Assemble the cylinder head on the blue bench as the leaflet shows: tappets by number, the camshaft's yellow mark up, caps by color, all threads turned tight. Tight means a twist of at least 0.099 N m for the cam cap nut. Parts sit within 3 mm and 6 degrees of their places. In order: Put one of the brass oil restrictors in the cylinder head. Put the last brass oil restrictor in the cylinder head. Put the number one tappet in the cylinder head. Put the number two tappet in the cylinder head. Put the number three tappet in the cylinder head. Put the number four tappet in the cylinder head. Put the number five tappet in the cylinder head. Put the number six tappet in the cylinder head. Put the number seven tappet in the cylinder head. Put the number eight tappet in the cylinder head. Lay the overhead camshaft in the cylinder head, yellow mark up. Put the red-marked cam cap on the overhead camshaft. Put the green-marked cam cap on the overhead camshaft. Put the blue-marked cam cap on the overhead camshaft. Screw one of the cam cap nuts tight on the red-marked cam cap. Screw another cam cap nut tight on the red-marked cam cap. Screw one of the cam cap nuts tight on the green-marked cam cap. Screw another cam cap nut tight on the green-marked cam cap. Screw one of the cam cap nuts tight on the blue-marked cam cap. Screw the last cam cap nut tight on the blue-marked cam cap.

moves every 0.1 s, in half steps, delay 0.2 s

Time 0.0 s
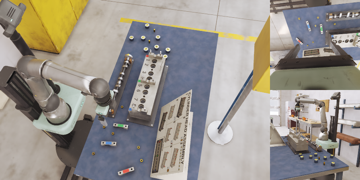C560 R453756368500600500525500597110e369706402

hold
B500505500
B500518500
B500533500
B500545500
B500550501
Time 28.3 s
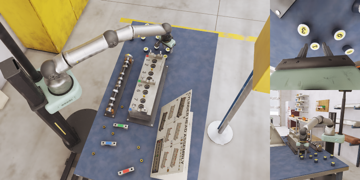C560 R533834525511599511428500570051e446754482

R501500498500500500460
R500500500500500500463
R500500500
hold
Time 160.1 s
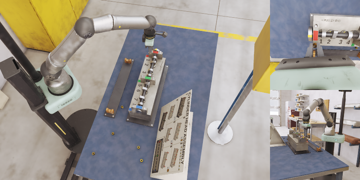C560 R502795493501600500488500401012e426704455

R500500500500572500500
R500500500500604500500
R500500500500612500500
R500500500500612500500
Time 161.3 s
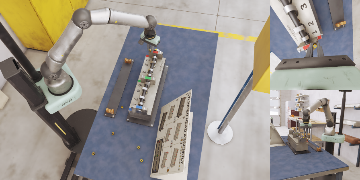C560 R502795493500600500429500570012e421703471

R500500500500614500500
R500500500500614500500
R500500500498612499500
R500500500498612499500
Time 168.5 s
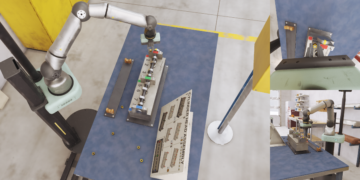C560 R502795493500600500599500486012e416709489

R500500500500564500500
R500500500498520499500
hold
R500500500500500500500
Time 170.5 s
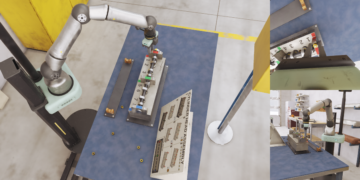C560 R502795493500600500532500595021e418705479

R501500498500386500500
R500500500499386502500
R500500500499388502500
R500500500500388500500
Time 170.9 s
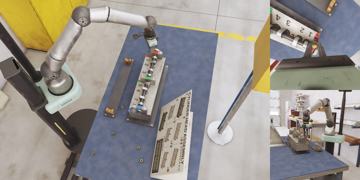C560 R502795492500600500448500585021e420703473

R500500500500388500500
R500500500500386500500
R500500500500386500500
R500500500500388500500
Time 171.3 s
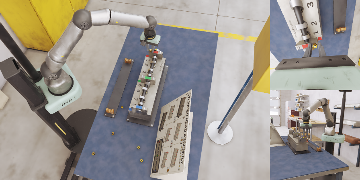C560 R502795492500600499403500526021e422703468

R500500500500388500500
R500500500500386500500
R500500500500386500500
R500500500499388502500
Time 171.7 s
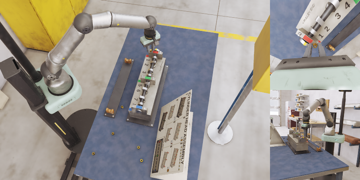C560 R502795492500600500425500434021e424703460

R500500500499396502479
R500500500500436500500
R500500500500478500500
hold
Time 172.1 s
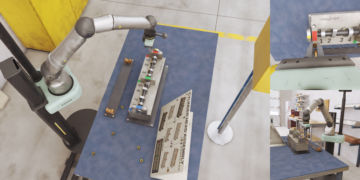C560 R502795493500600499486499401012e426704455

R500500500500508500500
R500500500500550500500
R500500500501592498500
R500500500501610498500
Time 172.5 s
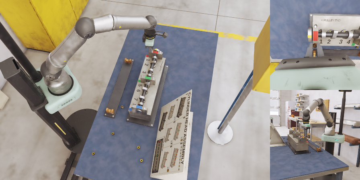C560 R502795492500600499471499404012e426704456

R500500500500612500500
R500500500500612500500e488498534
R500500500500614500500
R500500500500614500500
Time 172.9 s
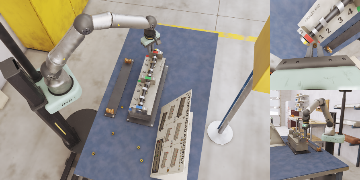C560 R502795492500600500409500459012e424703463

R500500500500612500500
R500500500500612500500
R500500500500614500500
R500500500500614500500
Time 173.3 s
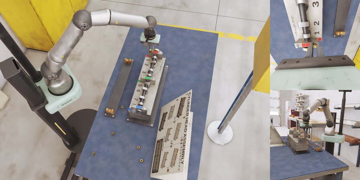C560 R502795492500600500410500543012e421703469

R500500500500614500500
R502500501500612500500
R502500501500612500500
R502500501498612499500
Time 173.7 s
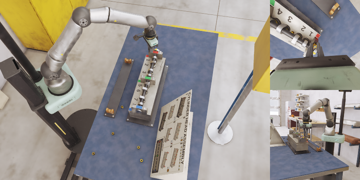C560 R502795492500600500475500597012e420704474

R500500500498614499500
R500500500500614500500
R500500500501612498500
R500500500499612497500e492512536
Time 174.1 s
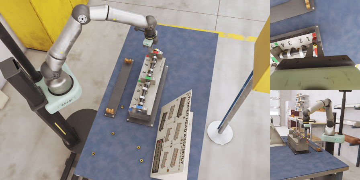C560 R502795493500600500559500581012e418705481

R500500500500614500500
R500500500500614500500
R501500498500612500500
R500500500500612500500
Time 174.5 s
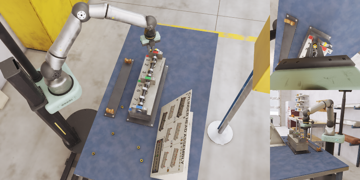C560 R502795493500600500600500507012e416708488

R500500500498606499500
R500500500498564499500
R500500500500522500500
hold
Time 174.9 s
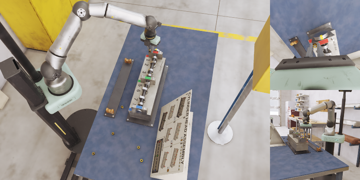C560 R502795493500600500582500443012e416711492

hold
R500500500500500500510
R500500500500500500509
hold
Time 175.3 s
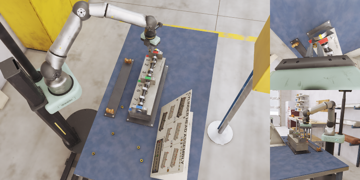C560 R502795493500600500579500439023e415711493

hold
R500500500500492500500
R500500500500452500500
R498500499500412500500
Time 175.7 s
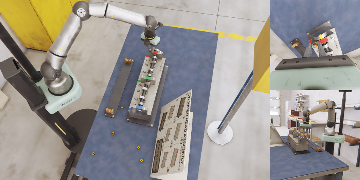C560 R502795493500600500581500441021e415711493

R499500497500396500500
R500500500500392500500
R502500501500390500500
R500500500500390500500e506490478
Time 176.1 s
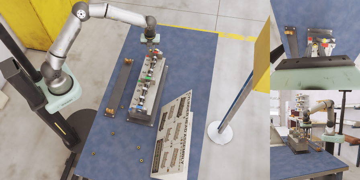C560 R502795492500600500599500511021e416708487

R500500500499392502500
R500500500499392502500
R500498500500392500500
R500500500500392500500
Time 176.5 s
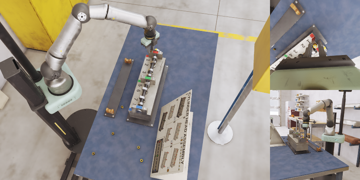C560 R502795493500600499557501582021e418706481

R500500500500392500500
R500500500500392500500
R498500499499392502500
R500500500499392502500
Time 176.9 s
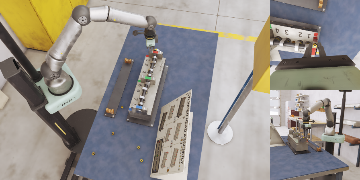C560 R502795492501600500478500598021e419704475

R502500501500392500500
R500500500500392500500
R500500500500392500500
R500500500500392500500
